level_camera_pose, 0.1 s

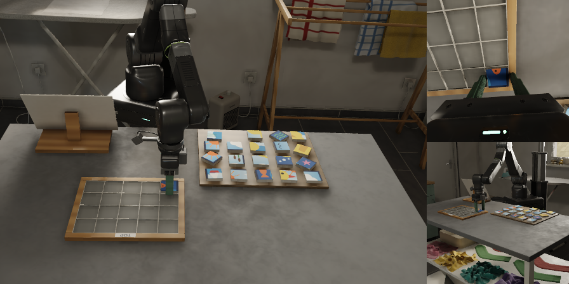R -69 836 1050, 0 100 0, -6 0 100, 55. Base. Camera 862, 4 55 84, 100 -6 0
R483709512500600500494500600055 B500500500

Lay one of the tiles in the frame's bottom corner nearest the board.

R483709512500600500494500600062
